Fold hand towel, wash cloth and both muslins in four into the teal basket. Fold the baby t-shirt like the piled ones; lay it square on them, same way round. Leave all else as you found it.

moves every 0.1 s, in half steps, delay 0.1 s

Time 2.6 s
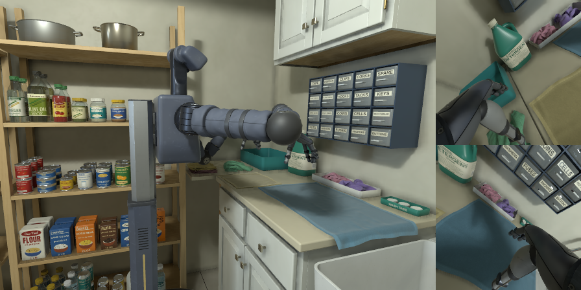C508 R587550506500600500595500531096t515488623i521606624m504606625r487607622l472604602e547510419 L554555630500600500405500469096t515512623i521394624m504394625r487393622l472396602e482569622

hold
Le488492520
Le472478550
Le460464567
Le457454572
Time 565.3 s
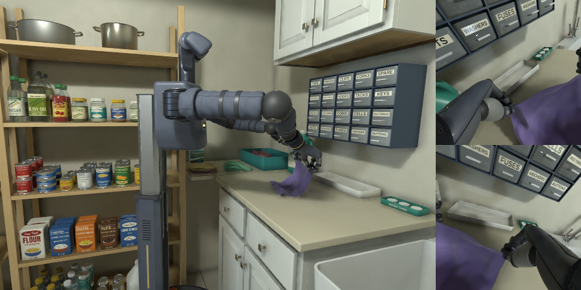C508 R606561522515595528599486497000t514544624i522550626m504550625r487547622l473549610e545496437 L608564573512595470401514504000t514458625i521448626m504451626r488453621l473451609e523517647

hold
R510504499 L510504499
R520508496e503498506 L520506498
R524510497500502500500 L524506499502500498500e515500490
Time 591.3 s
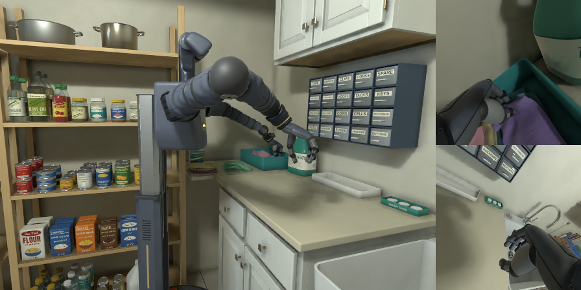C508 R576541466509600499599491491027t515526625i521568625m504568625r488568622l473570610e508481398 L609579680503600501405504469000t515461625i521447626m505449626r487453622l472450610e514497656

Lt500514500i500486501m499483501r499481500l500481500
Lt500517500i500485499m500487499r500486500l500485500
Li500489499m500490499r501492499l501493499
Li500495499m500496499r501493500l501495499
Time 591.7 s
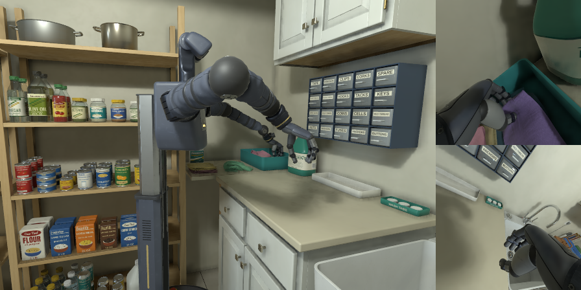C508 R576541466509600499599491491027t515526625i521568625m504568625r488568622l473570610e508481398 L609579680503600501405503469024t515473624i521433626m504434625r487435622l472432610e514497656

Li500499500r500495500
hold
hold
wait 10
L502484502
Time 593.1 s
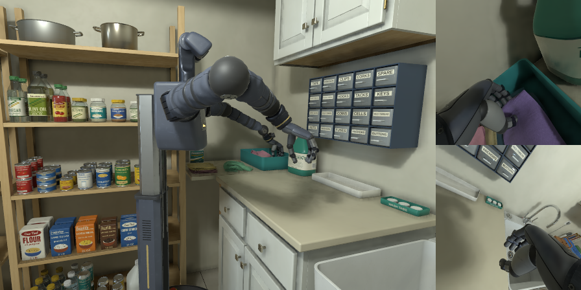C508 R576541466509600499599491491027t515526625i521568625m504568625r488568622l473570610e508481398 L609579680503600501405503469031t515477624i521430626m504431625r487430622l473428609e514497656

L506466503
L506456501500502500500
L502454500500502502500
L498450498499500504500
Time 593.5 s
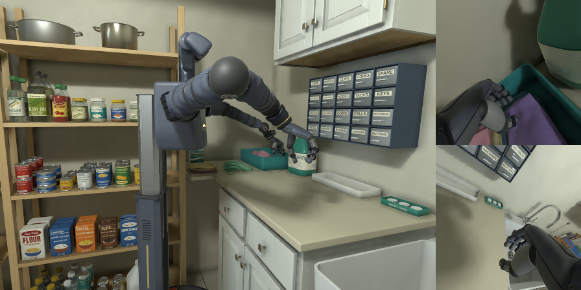C508 R576541466509600499599491491027t515526625i521568625m504568625r488568622l473570610e508481398 L610573681503600501405503470031t515477624i521430626m504431625r487430622l473428609e513496656

L494448497497500506500
L487446492497500508500
L483446490497500510500
L480448486497500510500
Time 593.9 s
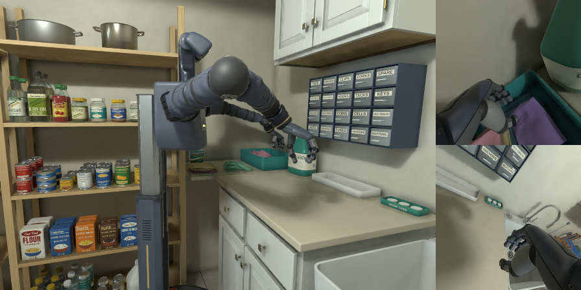C508 R576541466509600499599491491027t515526625i521568625m504568625r488568622l473570610e508481398 L608562680499600499405499470031t515477624i521431626m504431625r487430622l473428609e510493658

L478452487497500510500
L476456485496500513500
L475460481496500513500
L473464479496500513500
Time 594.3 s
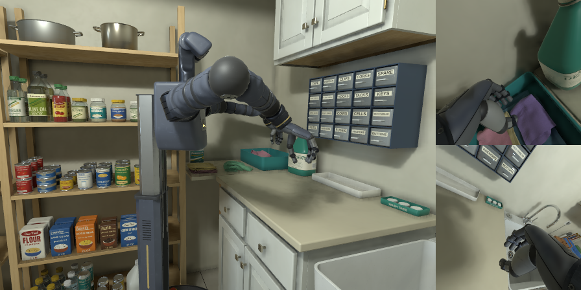C508 R576541466509600499599491491027t515526625i521568625m504568625r488568622l473570610e508481398 L603552677491600497405490470031t515477624i521431626m504431625r487430622l473428609e506492659

L471468479496500513500
L471472481497500510500
L476478483497500508500
L484488488
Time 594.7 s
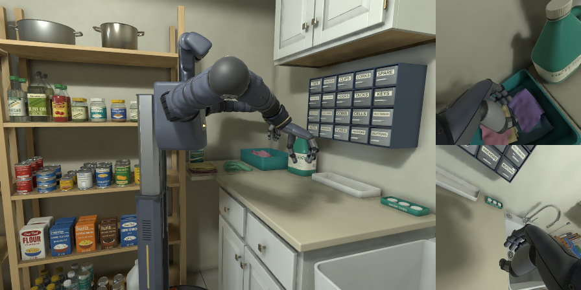C508 R576541466509600499599491491027t515526625i521568625m504568625r488568622l473570610e508481398 L597545672483598495406482470031t515477624i521431626m504431625r487430622l473428609e503491660

hold
L500500500500500502500
hold
hold
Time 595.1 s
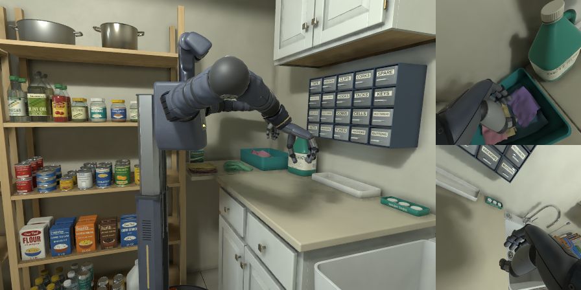C508 R576541466509600499599491491027t515526625i521568625m504568625r488568622l473570610e508481398 L595543671480598494407479470031t515477624i521431626m504431625r487430622l473428609e502491660

hold
hold
L493502493500508500500t500503500i500497500m500497500r500497500l500497500
L486504486500516498500
L480506484500520498500t500502500l500497500
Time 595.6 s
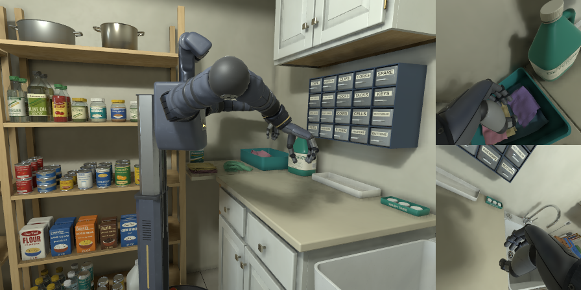C508 R576541466509600499599491491027t515526625i521568625m504568625r488568622l473570610e508481398 L594543670480598494406479472032t515477624i521430626m504430625r487429622l473428609e501491660

L478506485500520498500
L478506485500522498500
L480508482500522498500
L480508482498524498500
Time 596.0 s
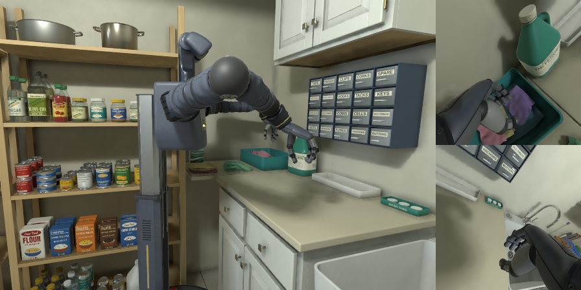C508 R576541466509600499599491491027t515526625i521568625m504568625r488568622l473570610e508481398 L590545667481598497403481487036t515479624i521428626m504428625r487427622l473425609e496493662

L477508481498524498500
L478508483500524498500
L478510483500526498500
L478510483500528498500
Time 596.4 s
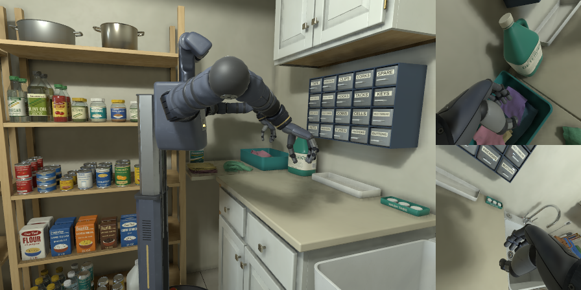C508 R576541466509600499599491491027t515526625i521568625m504568625r488568622l473570610e508481398 L585547663482598500402482505036t515479624i521428626m504428625r487427622l473425609e491495663

L477510481500528498500
L478510483498528498500
L478510485498528498500
L478510485500528498500
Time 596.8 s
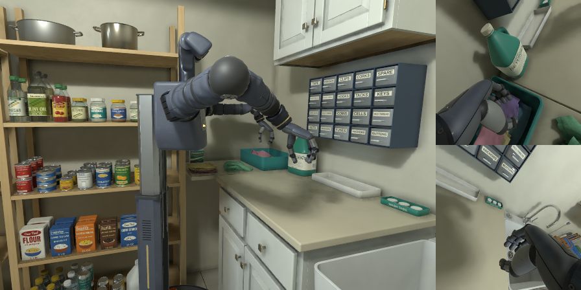C508 R576541466509600499599491491027t515526625i521568625m504568625r488568622l473570610e508481398 L581549660484599504405484525036t515479624i521428626m504428625r487427622l473425609e487497663

L478510485500528498500e486512500
Re500494502 L480510486500530498500e490512497
L482512488500530498500
L482512488500530498500
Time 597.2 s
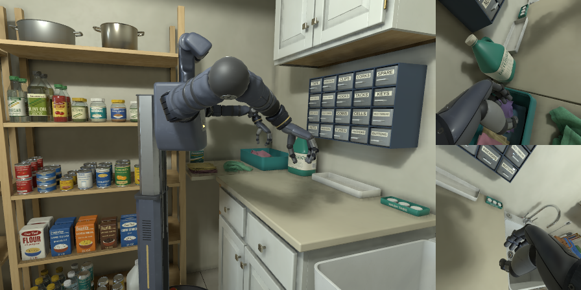C508 R576541465509600499599491491027t515526625i521568625m504568625r488568622l473570610e508481398 L576551657487599507412485545036t515479624i521428626m504428625r487427622l473425609e484499663

L480514488500530500500
L485510490500530500500
L485512492500530500500
L485512492500530500500
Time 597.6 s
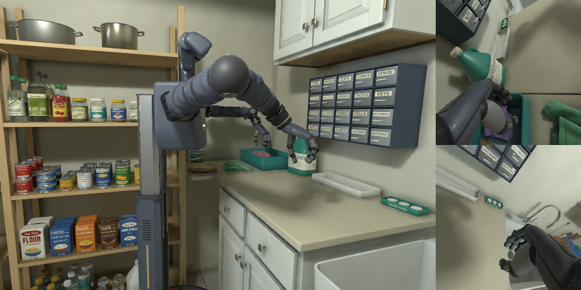C508 R576541466509600499599491491027t515526625i521568625m504568625r488568622l473570610e508480398 L573554654489599510425486564036t515479624i521428626m504428625r487427622l473425609e483499663

L485512492500530500500
L487512494500530500500
L487512494500530500500
L487512494500528502500
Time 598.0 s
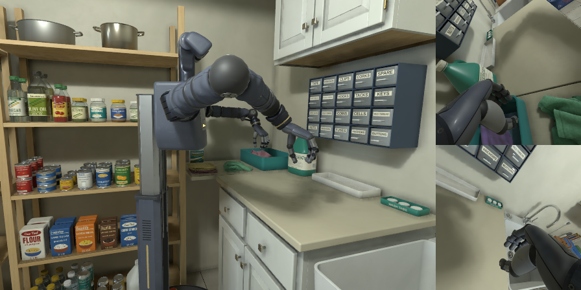C508 R576541466509600499599491491027t515526625i521568625m504568625r488568622l473570610e508480398 L570556653492599512441486580036t515479624i521428626m504428625r487427622l473425609e484499663

L487512494500528502500
L487512494500528500500
L489512493500528500500
L489512495500528500500
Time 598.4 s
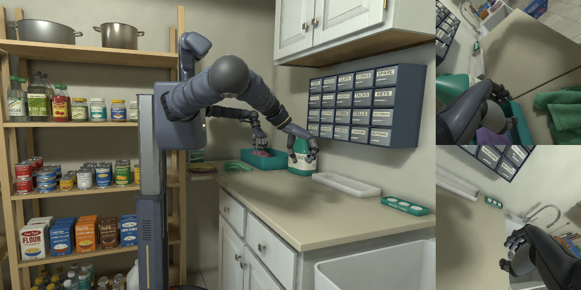C508 R576541466509600499599491491027t515526625i521568625m504568625r488568622l473570610e508480398 L567559651495599514460485590036t515479624i521428626m504428625r487427622l473425609e486498663

L491512495500526500500
L491512495500524500500
L492510497500524500500
L492510497502524502500
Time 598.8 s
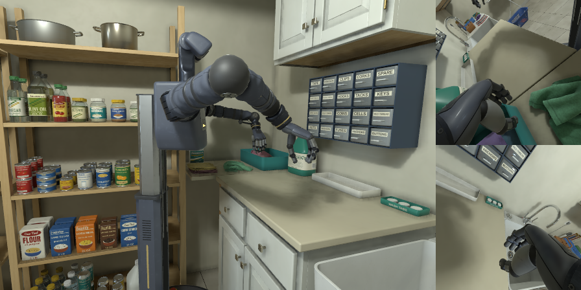C508 R576541466509600499599491491027t515526625i521568625m504568625r488568622l473570610e508480398 L565562650497599514478485597036t515479624i521428626m504428625r487427622l473425609e488497663

L494510497502524502500
L496510499500522500500
L496510499500520500500
L496508499500520500500
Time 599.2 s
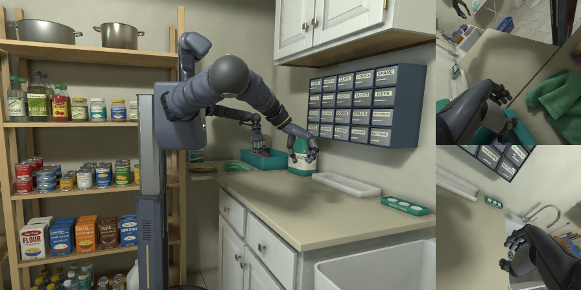C508 R576541466509600499599491491027t515526625i521568625m504568625r488568622l473570610e508480398 L564564650500599515496485599036t515479624i521428626m504428625r487427622l473425609e491496663

L496508499500518500500
hold
hold
hold
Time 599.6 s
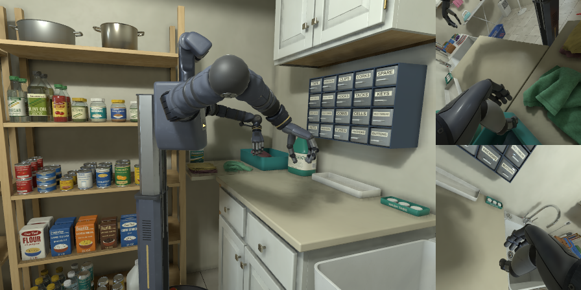C508 R576541466509600499599491491027t515526625i521568625m504568625r488568622l473570610e508480398 L563566650502599515507485599036t515479624i521428626m504428625r487427622l473425609e493496662

L498500500500506500500
L496500499500514500500
L496502499500516500500
L496504499500518500500
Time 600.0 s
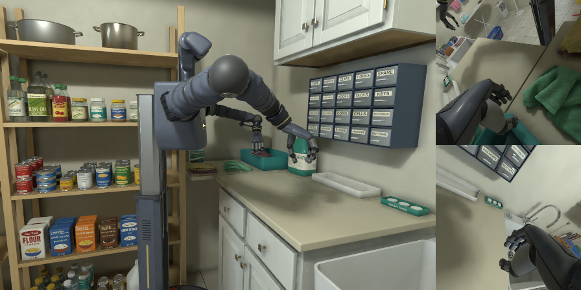C508 R576541466509600499599491491027t515526625i521568625m504568625r488568622l473570610e508480398 L563566649502599515512485598036t515479624i521428626m504428625r487427622l473425609e493496662

L494508499500520500500
L492510499500520500500
L492510499500522502500
L492512499498522502500
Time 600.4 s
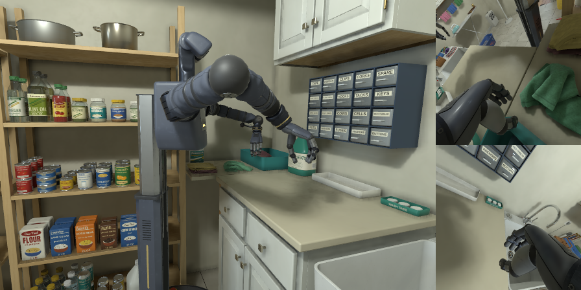C508 R576541466509600499599491491027t515526625i521568625m504568625r488568622l473570610e508480398 L562567649504599515526485595036t515479624i521428626m504428625r487427622l473425609e495495662

L494516497498522500500
L494520497500522500500
L492520497500524500500
L492522499500524500500
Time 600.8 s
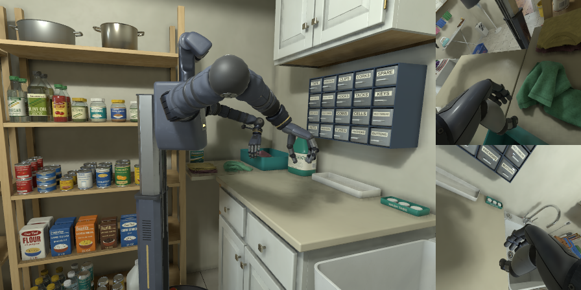C508 R576541466509600499599491491027t515526625i521568625m504568625r488568622l473570610e508480398 L560571649506599513542485590036t515479624i521428626m504428625r487427622l473425609e497495661

L492522499500522500500
L492524497500522500500
L492524497498520500500
L494526499498516500500
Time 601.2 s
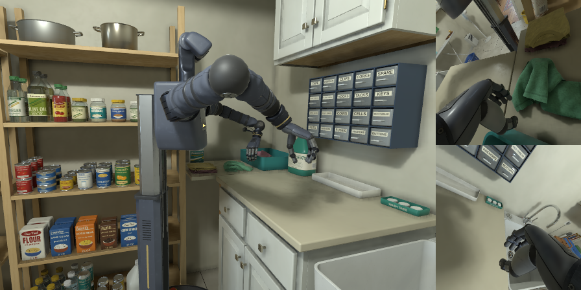C508 R576541466509600499599491491027t515526625i521568625m504568625r488568622l473570610e508480398 L558576648508599512557486581036t515479624i521428626m504428625r487427622l473425609e500495661

L494532499500508500500
L494536499
L494538499
L494534499
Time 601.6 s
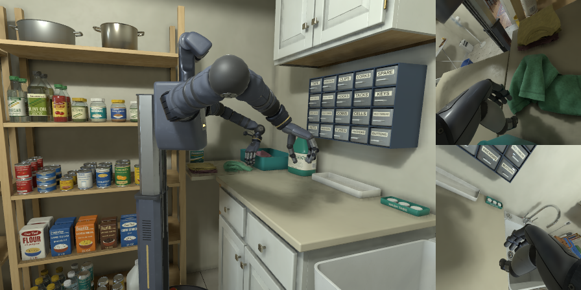C508 R576541466509600499599491491027t515526625i521568625m504568625r488568622l473570610e508480398 L557583648509599511563486577036t515479624i521428626m504428625r487427622l473425609e502496660

L496522499500500500500
hold
hold
hold
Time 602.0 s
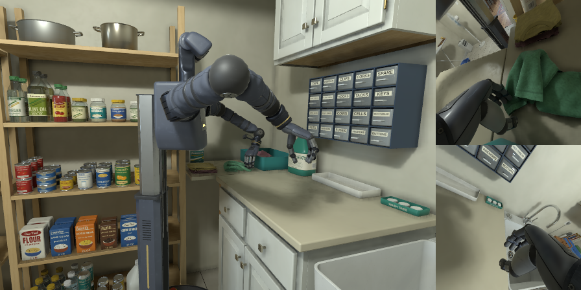C508 R576541466509600499599491491027t515526625i521568625m504568625r488568622l473570610e508480398 L556588648509599511563486577036t515479624i521428626m504428625r487427622l473425609e504497660

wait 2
L500502500
hold
L500502500
L500502500
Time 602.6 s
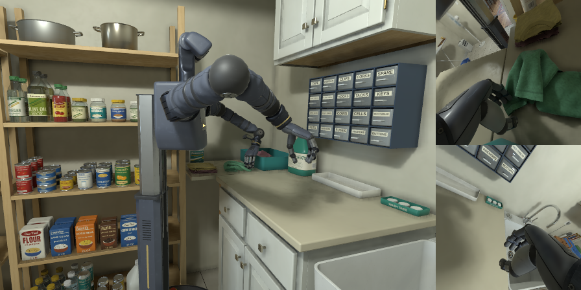C508 R576541466509600499599491491027t515526625i521568625m504568625r488568622l473570610e508480398 L556588648509599511563486577036t515479624i521428626m504428625r487427622l473425609e504497660

L500502500
L500502500
L500504500
hold
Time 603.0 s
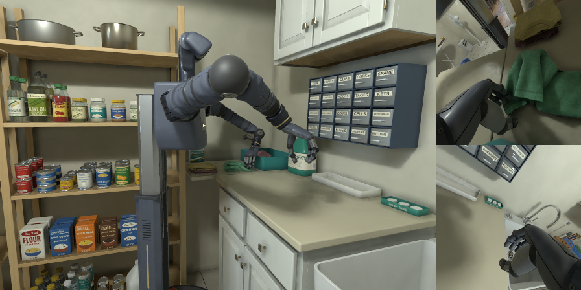C508 R576541466509600499599491491027t515526625i521568625m504568625r488568622l473570610e508480398 L556588648509599511563486577036t515479624i521428626m504428625r487427622l473425609e504497660

hold
L500502500
hold
L500502500
hold
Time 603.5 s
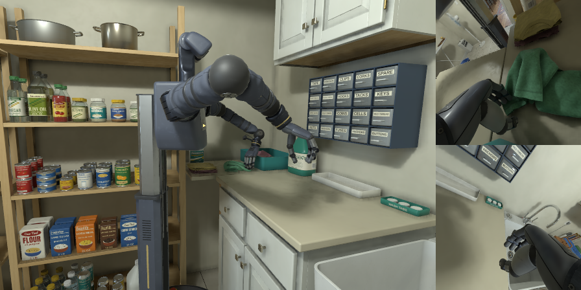C508 R576541466509600499599491491027t515526625i521568625m504568625r488568622l473570610e508480398 L556589648509599511563486577036t515479624i521428626m504428625r487427622l473425609e505497659

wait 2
L500502500
hold
L500502502
L500502502
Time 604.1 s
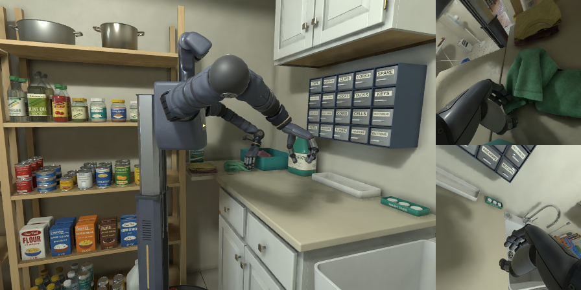C508 R576541466509600499599491491027t515526625i521568625m504568625r488568622l473570610e508480398 L556589648509599511563486577036t515479624i521428626m504428625r487427622l473425609e505497659

L500502500
hold
L500502500
L500504500
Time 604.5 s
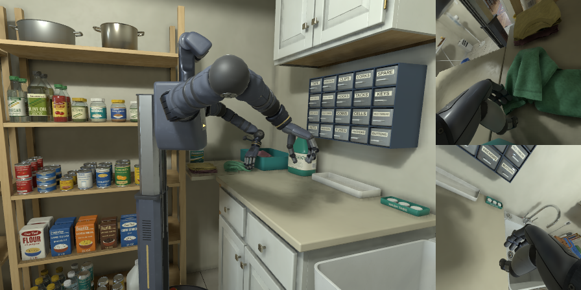C508 R576541466509600499599491491027t515526625i521568625m504568625r488568622l473570610e508480398 L556590648509599511563486577036t515479624i521428626m504428625r487427622l473425609e505497659

hold
hold
R500500500 Lt500496500i499505500m500504500r500504500l500505500
Lt500495500i500505500r500505500
Li500506500m500504500r500505500l500505500
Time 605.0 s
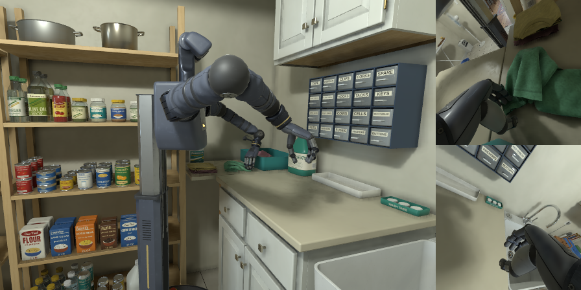C508 R576541465509600499599491491027t515526625i521568625m504568625r488568622l473570610e508480398 L556590648509599511563486577032t515477624i521430626m504430625r487429621l473427609e505497659

Lt500496500i500506500m500504500r500505500l500505500
Lt500497500i500506500m500504500r500505500l500505500
Lt500497500i500506499m500504500r500505500l500505500
Lt500496500i500506499m500504500r500505500l500505500
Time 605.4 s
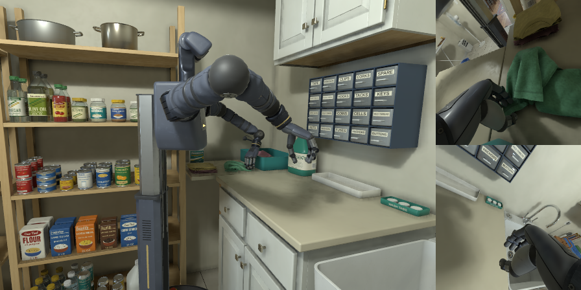C508 R576541465509600499599491491027t515526625i521568625m504568625r488568622l473570610e508480398 L556590648509599511563486577021t515472624i521437626m504435625r487436622l473434609e506497659

Lt500496500i500505500m500504500r500505500l500505500
L500502500t500496500m500504500r500505500l500505500
Lt500496500i500504500m500504500r500505500l500505500
L500502500t500496500i500505500m500504500r500505500l500505500
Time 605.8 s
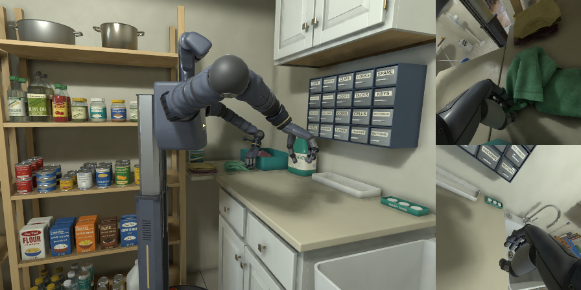C508 R576541465509600499599491491027t515526625i521568625m504568625r488568622l473570610e508480398 L556590648509599511563486577011t515468624i521443625m504440625r487442622l473440609e506497659

Lt500496500i500505500m500504500r500505500l500505500
L500502500t500495500i500506500m500504500r500505500l500505500
L500504500t500495500i500507499m500504500r500505500l500505500
Lt500495500i500507498m500505500r500505500l500505500
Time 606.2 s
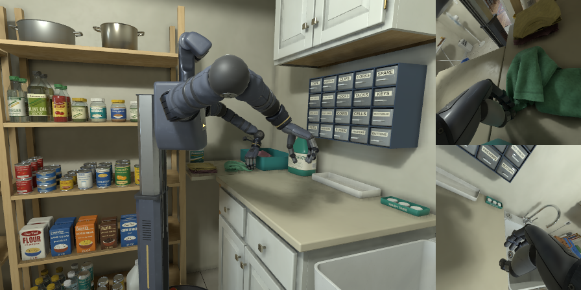C508 R576541465509600499599491491027t515526625i521568625m504568625r488568622l473570610e508480398 L556591648509599511563486577002t515464624i521448626m504445625r487448622l472446609e506497659

L500502502t500494499m500505500r500504500l500504500
Lt500493499m500505500
Lt500497499i499501500m500505500
L500504500t501493498i499504499m500501499
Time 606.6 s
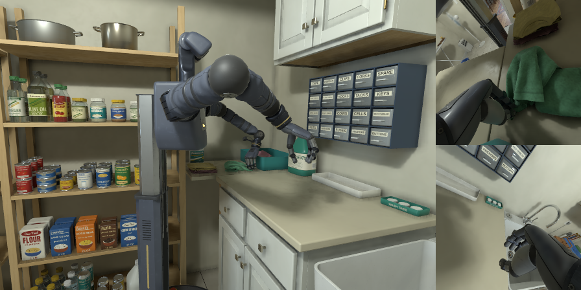C508 R576541465509600499599491491027t515526625i521568625m504568625r488568622l473570610e508480398 L556591648509599511563486577000t515463625i522449626m504450626r487452622l472451609e506497659

Lt501487496i499507497m500502498
Lt502481494i499510497m501503498
hold
hold
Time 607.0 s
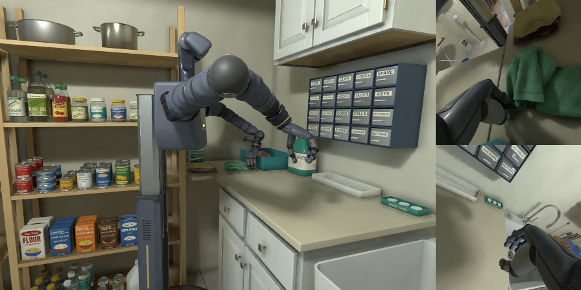C508 R576541465509600499599491491027t515526625i521568625m504568625r488568622l473570610e508480398 L557591648509599511563486577000t515462625i522450626m504451625r487453622l472451609e506497659

L500504502i498510496
hold
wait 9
L498488498
L498472496
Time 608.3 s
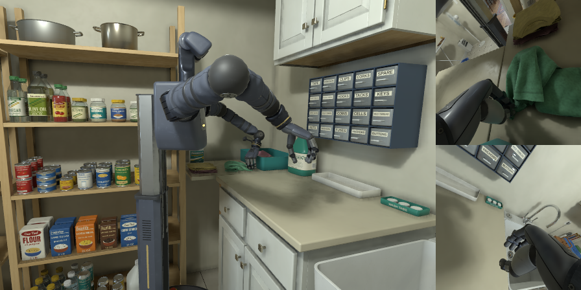C508 R576541465509600499599491491027t515526625i521568625m504568625r488568622l473570610e508480398 L557591648509599511563486577000t514461625i521449626m504451625r487453622l472451609e506497659

L497458494
L497452492
L494450487500496500500
L496452482500492502500
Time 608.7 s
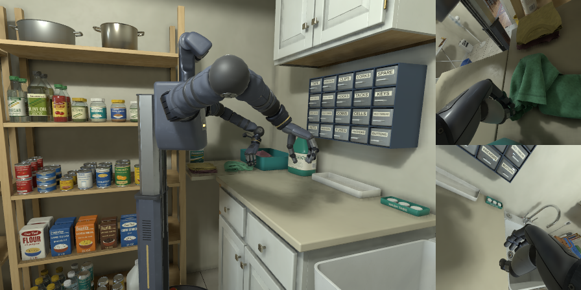C508 R576541466509600499599491491027t515526625i521568625m504568625r488568622l473570610e508480398 L556583647509599511563486577000t514461625i521449626m504450625r487453622l472451609e501496661

L496454480500490502500
L497458476500488500500
L499462474500488500500
L497468476500490500500
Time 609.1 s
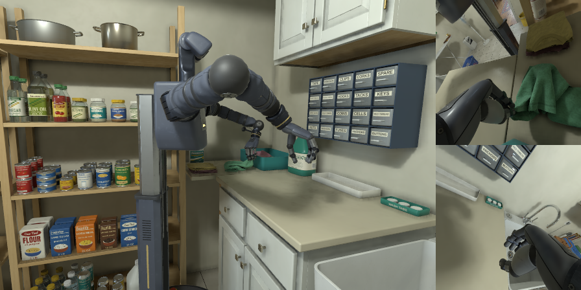C508 R576541466509600499599491491027t515526625i521568625m504568625r488568622l473570610e508480398 L555573643508599512557486581000t514461625i521449626m504450625r487453622l472451609e496496662

L498482486
hold
L500500500
hold
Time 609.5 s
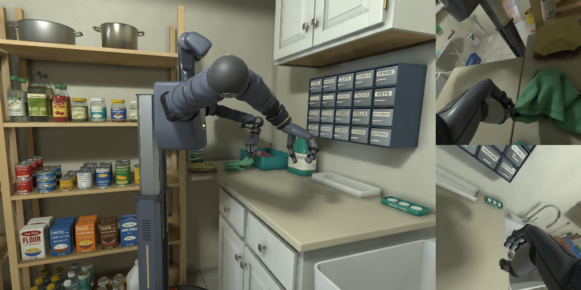C508 R576541465509600499599491491027t515526625i521568625m504568625r488568622l473570610e508480398 L555569639508599512553486583000t514461625i521449626m504450625r487453622l472451609e494496662

hold
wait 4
L500498500
L498482498498496502500
L498464496496490502500
